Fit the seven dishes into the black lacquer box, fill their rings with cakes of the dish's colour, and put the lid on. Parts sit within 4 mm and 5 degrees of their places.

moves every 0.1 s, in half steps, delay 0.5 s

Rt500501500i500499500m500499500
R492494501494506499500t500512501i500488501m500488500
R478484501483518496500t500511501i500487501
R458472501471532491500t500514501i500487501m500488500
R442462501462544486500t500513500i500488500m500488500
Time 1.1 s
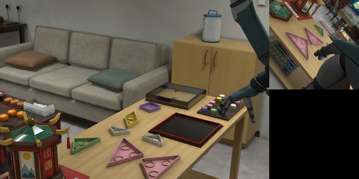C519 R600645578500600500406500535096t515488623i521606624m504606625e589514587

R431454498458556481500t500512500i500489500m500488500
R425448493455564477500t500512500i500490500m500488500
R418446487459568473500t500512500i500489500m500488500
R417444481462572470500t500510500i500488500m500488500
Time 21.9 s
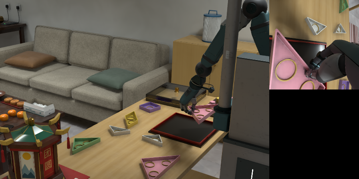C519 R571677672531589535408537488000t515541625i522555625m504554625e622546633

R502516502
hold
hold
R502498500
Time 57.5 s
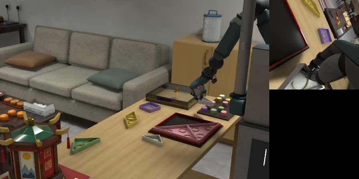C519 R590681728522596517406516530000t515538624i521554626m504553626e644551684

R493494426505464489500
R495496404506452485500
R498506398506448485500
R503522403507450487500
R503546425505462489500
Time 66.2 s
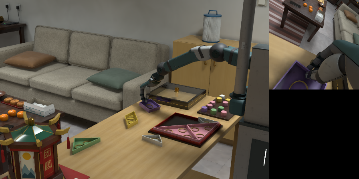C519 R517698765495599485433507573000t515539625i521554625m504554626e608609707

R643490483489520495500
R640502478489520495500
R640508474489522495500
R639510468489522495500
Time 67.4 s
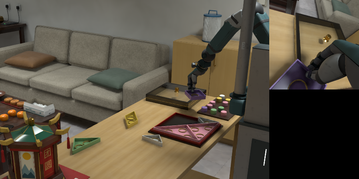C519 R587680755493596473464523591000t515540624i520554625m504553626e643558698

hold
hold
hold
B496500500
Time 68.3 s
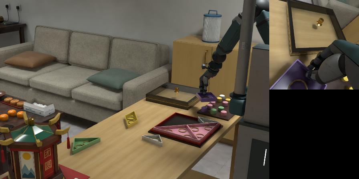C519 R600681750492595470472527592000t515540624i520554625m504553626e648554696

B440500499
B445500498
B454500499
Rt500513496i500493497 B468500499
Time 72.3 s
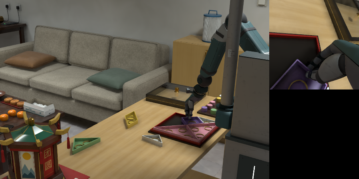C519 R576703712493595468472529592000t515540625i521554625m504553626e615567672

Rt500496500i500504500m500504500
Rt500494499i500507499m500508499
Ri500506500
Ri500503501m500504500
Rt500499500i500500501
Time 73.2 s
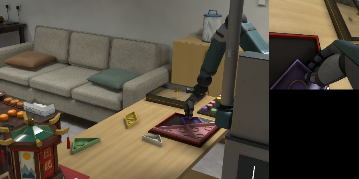C519 R576703712493595468472529592012t515534624i521560625m504560625e615567672

R463408526505478495500
R439416543509462493500
R416438558513452488500
R401462566517444488500
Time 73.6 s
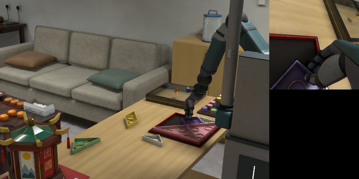C519 R576701712493595468472529592014t515532624i521560625m504561625e616565670

R393482567518440486500
R389496565518440486500
R389504563519440488500
R386510561521440488500
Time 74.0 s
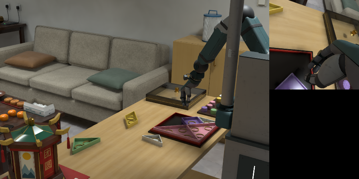C519 R569684718500596472460526588013t515532624i521560625m505560625e620559664

R388510557521442488500
R391512553521446490500
R409510545519454492500
R431508532513466494500
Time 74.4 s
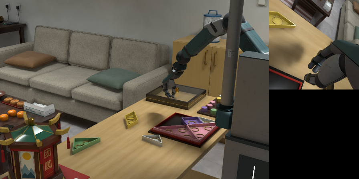C519 R549678732519597487430522568013t515532624i521560625m505560625e610569669

R458504519509478495500
hold
hold
hold
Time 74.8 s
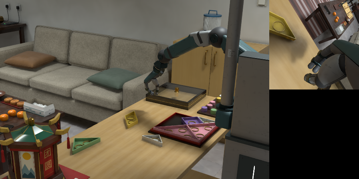C519 R526680744528595510410523537013t515532624i521560625m505560625e598588675

R500500500
hold
B503500500
B510500500
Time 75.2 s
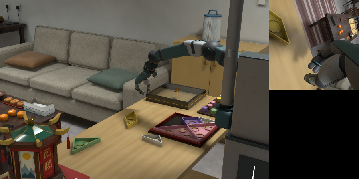C519 R516681749529593522406525522013t515532624i521560625m505560625e592602677

B520500500
B532500500
B543500500
B552500500
B559500500
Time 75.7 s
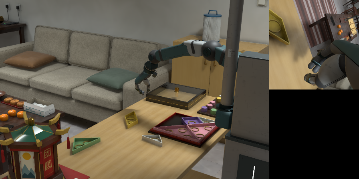C519 R516681750529593522406524522013t515532624i521560625m505560625e592602678

B564500501
B568500501
B571500501
B571500500
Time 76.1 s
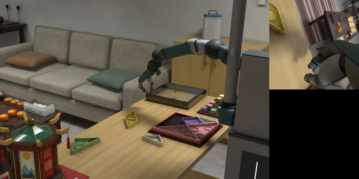C519 R523681759529593522406524522013t515532624i521560625m505560625e599602687

B569500500
R500498498500500500500 B565500500
B560500500
R500500500 B553500500
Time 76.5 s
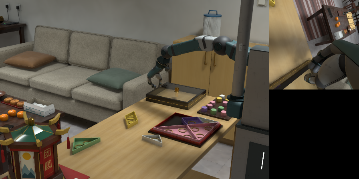C519 R537681781529593522406524522013t515532624i521560625m505560625e613602709

B545500500
B535500501
B524500501
B512500500
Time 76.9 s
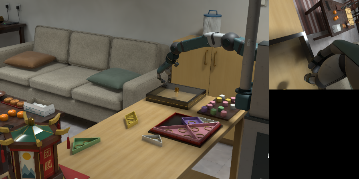C519 R552681805529593522406524522013t515532624i521560625m505560625e629602732

B503500502
B499500509
B499500519
R500498500 B500500530
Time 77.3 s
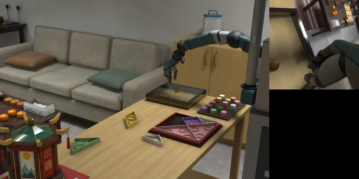C519 R563681821529593522406524522013t515532624i521560625m505560625e639602749

R500498498 B500500539
B500500548
R498500498 B500500556
B501500564
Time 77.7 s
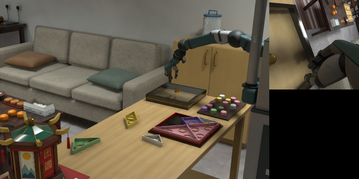C519 R563681822529593522405524521013t515532624i521560625m505560625e640602751

R500500498 B500500570
B500500575
B500500580
B500500583
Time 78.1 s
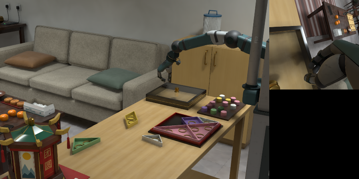C519 R549681807526593525404524511013t515532624i521560625m505560625e633602744

R500500500 B500500585
B500500586
B500500587
B500500585
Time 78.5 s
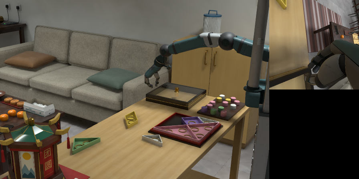C519 R528681777521593529403524492013t515532624i521560625m505560625e622602732

B500500582
B500500578
B500500573
B500500568
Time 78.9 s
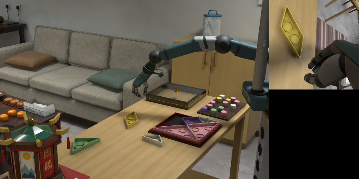C519 R510681734513593534408524469013t515532624i521560625m505560625e613602713

B500500561
R500500502 B500500553
B500500544
B500500535
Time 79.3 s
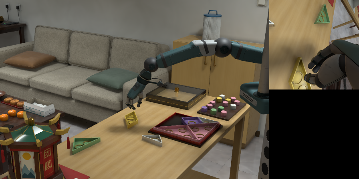C519 R503681690505593536418524449013t515532624i521560625m505560625e608602694

B500500526
R500498502 B500500516
R500498504
hold
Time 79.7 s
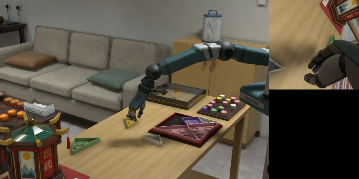C519 R505681656499593536428524435013t515532624i521560625m505560625e607602678

hold
hold
R504500502
R517498508
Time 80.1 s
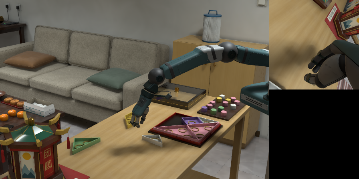C519 R508681641496593536434524429013t515532624i521560625m505560625e608602671

R536498516
R555500524
R566510529
R557536526502500498500
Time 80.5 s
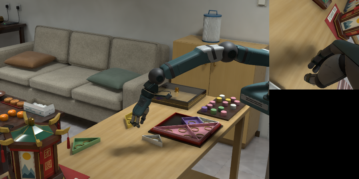C519 R508681641495593536434524429013t515532624i521560625m505560625e608602672

R540560517
R519568508
R506554503
R502530502
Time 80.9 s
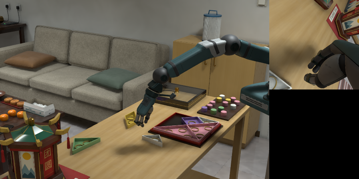C519 R514681644495593536433524429013t515532624i521560625m505560625e611592673

hold
hold
hold
R500522498500502500500
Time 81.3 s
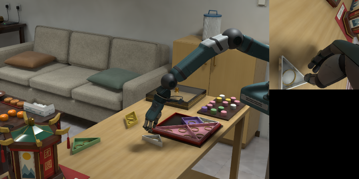C519 R523691648496593537434525429013t515532624i521560625m505560625e613587674

R502542498
R502552498
R500546500500500500500
R500530500
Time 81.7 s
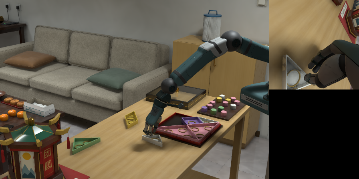C519 R523695648496593537434525429013t515532624i521560625m505560625e612590674

hold
hold
hold
Rt500505500i500496500m499495500
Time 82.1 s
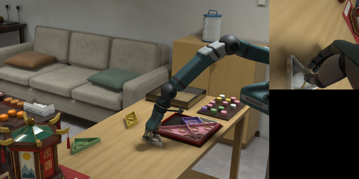C519 R523703648497593536433525430013t515532624i521560625m505560625e610594673

hold
Rt500505500i500496500m500495500
Rt500505500i500495500m500495500
Rt500504500m500495500
Rt499500500i500495500m500499500
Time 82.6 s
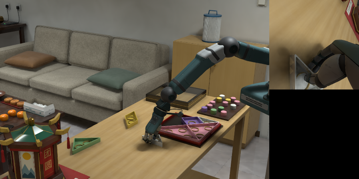C519 R523705648497593536433525430013t515533624i521560625m505560625e609596673

Rt500504499i500499499m500499499
Rt501508497i500497498m500498498
R500498500t501509497
R500482500i500496499m500497499
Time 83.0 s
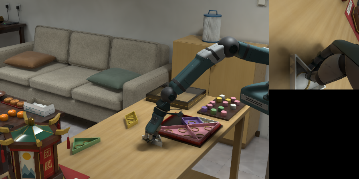C519 R523705648497593536433525430002t515538625i521555626m504554626e609596673

R502462502
R505434505i499495498
R508414513498504500500m501497499
R520408530498508502500
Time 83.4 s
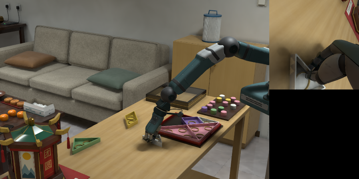C519 R523705648497593536433525430000t515539624i521554625m504554625e609596673

R534418548496510502500
R552438570496516504500
R566460587495520507500
R580484597493524507500
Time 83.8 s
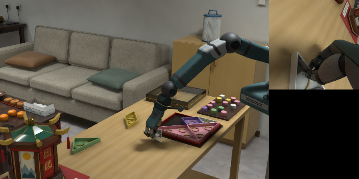C519 R523696649496593536433525430000t516539624i521554625m504553625e611591674

R588498597493524507500
R585506587495522507500
R575508576495520505500
R559506558496516504500
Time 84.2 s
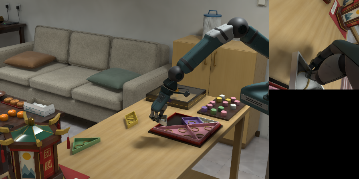C519 R531681660497594534426521436000t516539624i521554625m504553626e620575679

R541504540498512502500
R521502522
hold
hold
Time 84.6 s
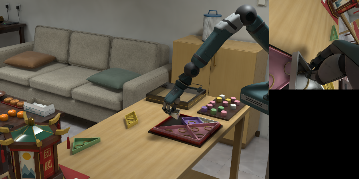C519 R548681678496595530416513448000t516539624i521554625m504553626e630561688

hold
hold
B500500496
B500500487
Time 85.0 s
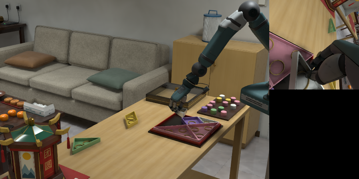C519 R555682684497596528412511454000t516539624i521554625m504553625e635557691

B500500476
B500500466
R500498502 B500500458
B500500449
B500500441
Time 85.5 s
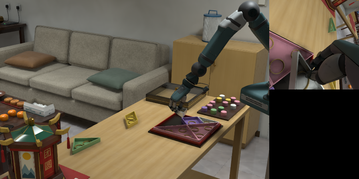C519 R555682685497596529412511454000t516539624i521554625m504553625e635558692

R502500502 B500500434
B500500428
B500500423
B500500419
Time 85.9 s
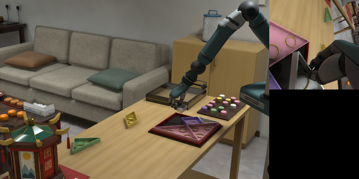C519 R556682700500596529408511463000t516539624i521554625m504553625e636558697

B500500416
B500500414
B500500414
B500500414
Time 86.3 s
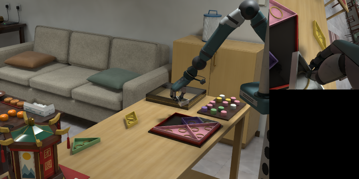C519 R562682726506596528402511482000t516539624i521554625m504553625e639557707

B500500415
B500500419
B500500423
B500500429
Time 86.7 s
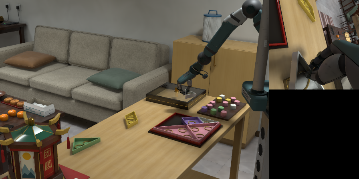C519 R576682756512596526401511505000t516539624i521554625m504553625e646557719

B500500435
B500500442
B500500449
B500500458
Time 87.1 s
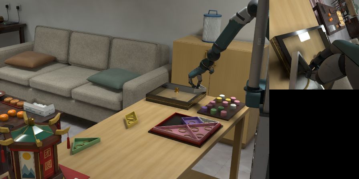C519 R597682781518596522405511529000t516539624i521554625m504553625e656557729

R500498500 B500500468
B500500478
R498500500 B500500487
R498500498
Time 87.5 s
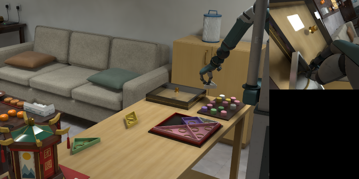C519 R616682797522596519412511546000t516539624i521554625m504553625e666557735

hold
hold
hold
hold
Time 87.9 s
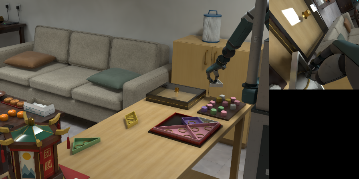C519 R626681803523596517416511553000t516539624i521554625m504553625e671557738

B496500500
B489500500
B480500500
B472500500
B464500500
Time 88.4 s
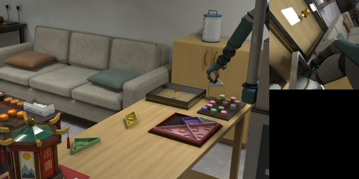C519 R626682803523596517416511553000t516539624i521554625m504553625e671557738

B456500500
B449500500
B443500500
B438500500
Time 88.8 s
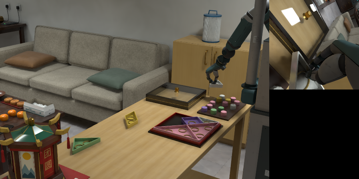C519 R624682800523596517416511553000t516539624i521554625m504553625e669557735

B433500500
B429500501
B427500501
B425500501
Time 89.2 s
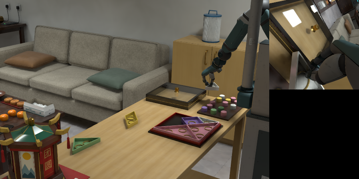C519 R615682786523596517416511553000t516539624i521554625m504553625e660557720

B425500500
B425500500
R500500500500500500500 B427500500
Rt499506498i500496499 B430500501
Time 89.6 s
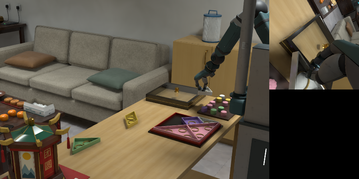C519 R600682763523596517416511553000t516539624i521554625m504553625e645557698

B434500501
B439500500
B444500500
B450500500
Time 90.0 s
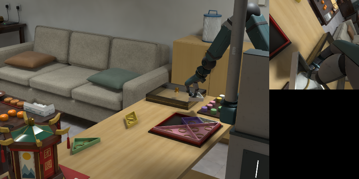C519 R583682737523596517416511553000t516539624i521554625m504553625e628557672

B457500500
B465500500
B473500500
B482500501
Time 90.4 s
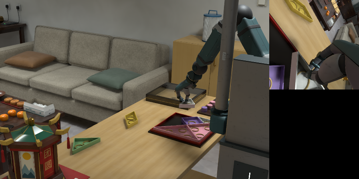C519 R567682714523596517416511553000t515539624i521554625m504553626e613558649

B491500500
hold
hold
hold
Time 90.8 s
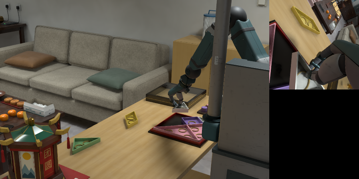C519 R557682699523596517416511553000t515539624i521554625m504553626e603558634

R500498498
hold
hold
R500500500
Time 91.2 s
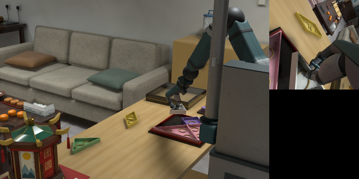C519 R554682695523596517416511553000t515539624i521554625m504553626e600558630

R502508504497496494500
R505520507495494491500
R505542509495494491500
R503558506497496494500
R502558502
